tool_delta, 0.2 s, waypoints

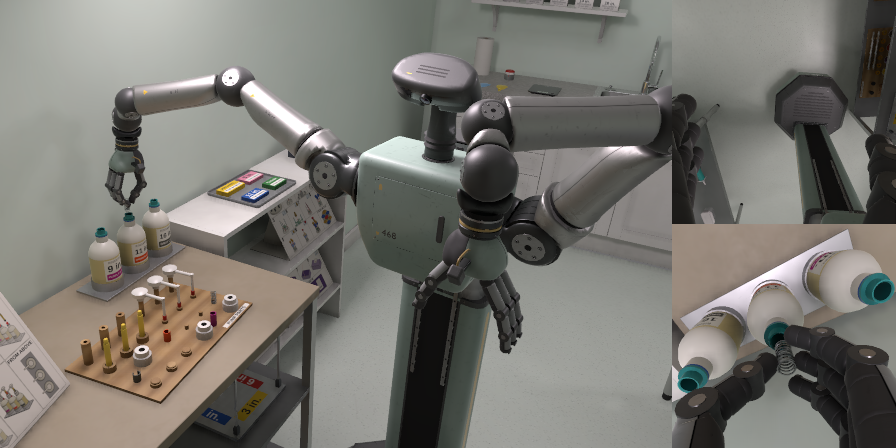R -553 710 1555, -8 99 -6, -70 -10 -71, 11, tips 0 -14 145, 23 10 146, 0 15 147, -23 10 146. L 219 520 759, 0 100 0, -83 0 56, 126, tips 0 76 145, 23 -74 147, 0 -74 147, -23 -74 147. Base. Camera 940, 2 44 90, 100 -5 0

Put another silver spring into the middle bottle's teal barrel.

R502497511501500500489t500503499i500500500m500496499r500500500 L501500500 B500500500
